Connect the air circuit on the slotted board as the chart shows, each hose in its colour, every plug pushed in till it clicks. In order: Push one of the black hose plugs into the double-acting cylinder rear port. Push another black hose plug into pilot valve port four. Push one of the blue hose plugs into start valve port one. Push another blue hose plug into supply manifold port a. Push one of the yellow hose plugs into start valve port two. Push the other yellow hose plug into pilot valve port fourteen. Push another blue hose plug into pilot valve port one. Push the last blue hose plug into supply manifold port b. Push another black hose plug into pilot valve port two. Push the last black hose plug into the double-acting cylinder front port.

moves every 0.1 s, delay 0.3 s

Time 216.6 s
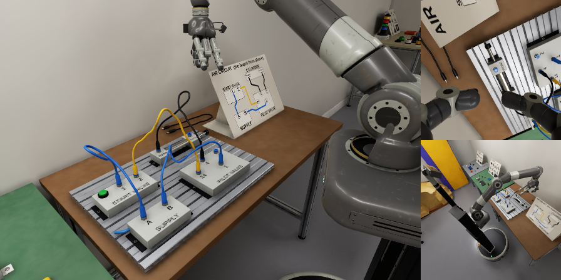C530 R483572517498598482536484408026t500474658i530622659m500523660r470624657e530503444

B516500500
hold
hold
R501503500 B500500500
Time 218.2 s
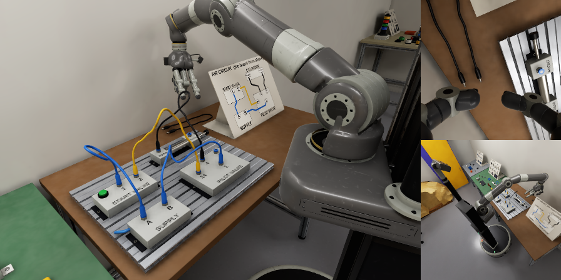C530 R466613531500598481541483410026t500474658i530622659m500523660r470624657e513525459

R498523503
R498514501
R499508501
R500503501
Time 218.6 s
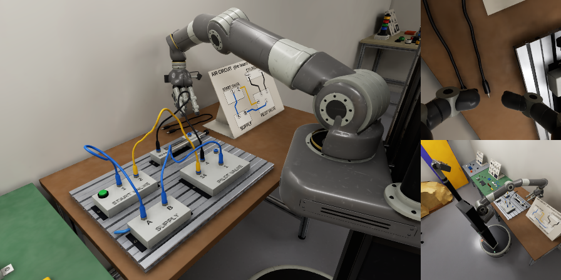C530 R465627533499598482540484410026t500474658i530622659m500523660r470624657e512535462

R500501500
R500500500500499500500
hold
R500500500
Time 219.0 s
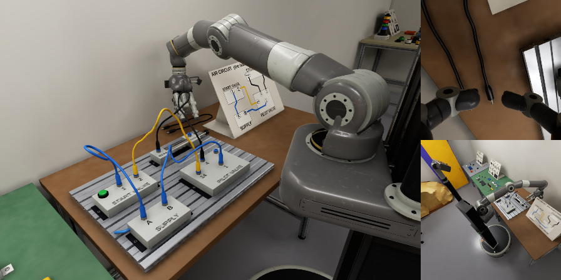C530 R464630534499598482540484410026t500474658i530622659m500523660r470624657e512537462

hold
R498504499
R496509498
R493518497500501500500
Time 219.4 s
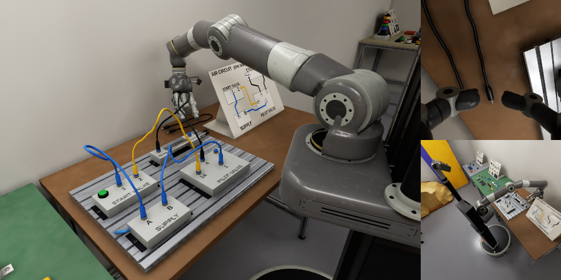C530 R464630534499598482541484410026t500474658i530622659m500523660r470624657e512537463

R492524496
R493525496
R495524496
R498519497
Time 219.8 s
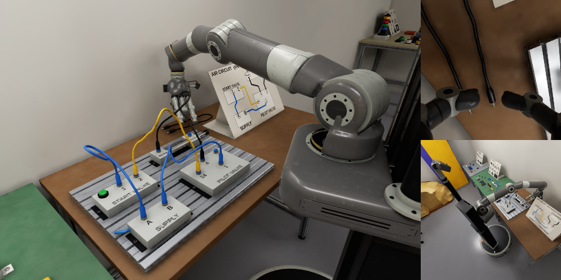C530 R461638532499598482540484410026t500474658i530622659m500523660r470624657e510542463

R499514498
R500509498
R500505499
hold
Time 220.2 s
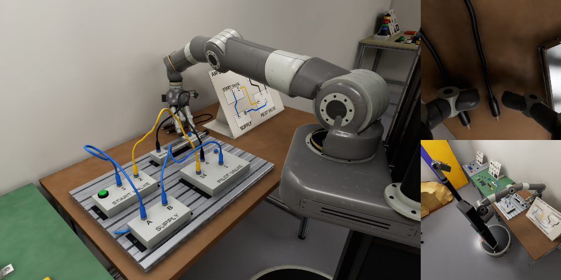C530 R460646531499598482540484410026t500474658i530622659m500523660r470624657e509547463

hold
hold
Rt500500501
R500503499500500500500
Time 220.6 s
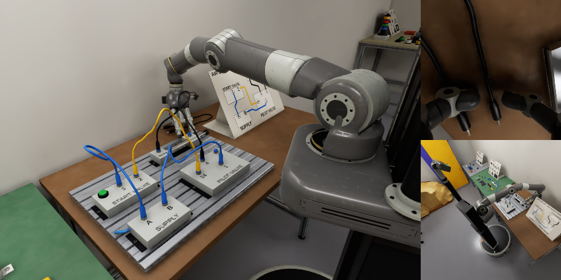C530 R460646531499599483540485410025t500475657i530622659m500523660r470624657e509547463

R501503499501500501500
R501502498501500502500
R501502498501500502500
R500502498501500501500i500502498
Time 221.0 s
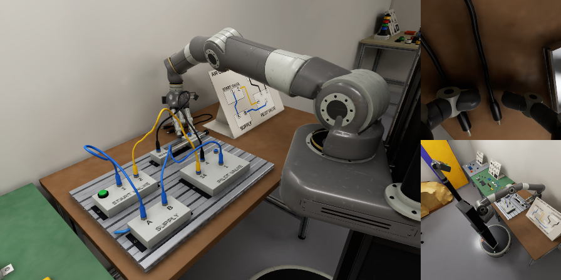C530 R460646531497599485540487409025t500475658i530622659m500523660r470624657e509544462

Ri500502498
R500502499
Ri500503497
hold
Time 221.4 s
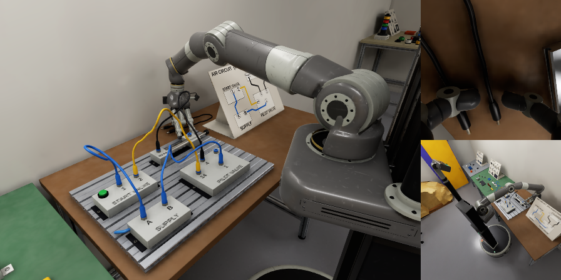C530 R460646531496599486541489409025t500475658i530623658m500523660r470624657e509541461

Rt500505500i500502498m500495500
R500503499
Rm500495500
Rt500504499m500495500
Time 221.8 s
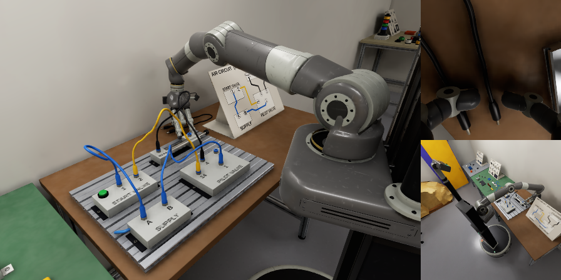C530 R460646531496599486541489409024t500475658i530623658m500523660r470624657e509541461

Rm500495500
R501501499t500503499m500495500
R501498500t500504500m500495500
R501494500t500504500m500495500
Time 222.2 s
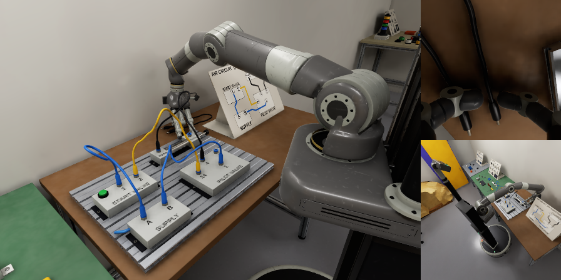C530 R460647531496599486541489409012t500480658i530623658m500516660r470624657e509541461

R501487499t500504500i500502498m500495500e504486499
R501479499t500504500m500495500
R502475499t500504500m500495500
R502476498t500505500m500495500
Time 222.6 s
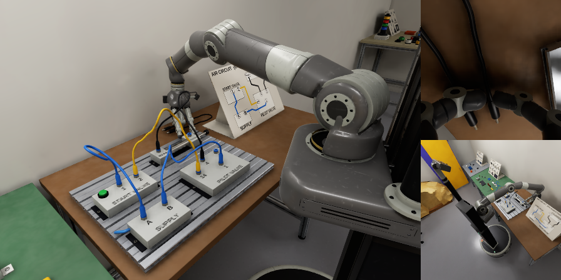C530 R461644531496599486541489409004t500483658i530622659m500511660r470624657e509538461

R501480498t500505500m500499500
R501486498t500505500
R501493499t500502498i500502498m500496497r500499501
Rt500506495i500499500m500489493r500495504
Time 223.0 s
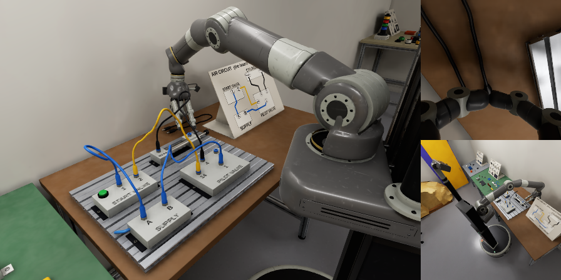C530 R461634530495599486540489409000t500487659i530622659m500507661r470624657e510530459

R500500500t500510492i500496503m500481487r500493506
Rt500513491i500494505m500477484r500493506
Ri500494505m500478485r500492506
R500502500t500510493i500498501m500482487r500495503
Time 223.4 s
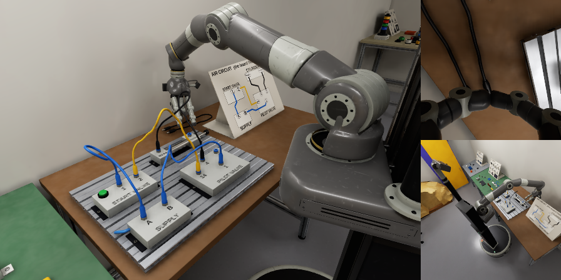C530 R462632530496599486540489409000t500489657i530618663m500506659r470621660e510529459

R499505501500499499500t500502497i500504497m500494494r500502499
R498511502500499497500t500492501i500511491m500509500r500509493
R497517503500499496500t500488502m500515501r500510492
R498522503500499496500
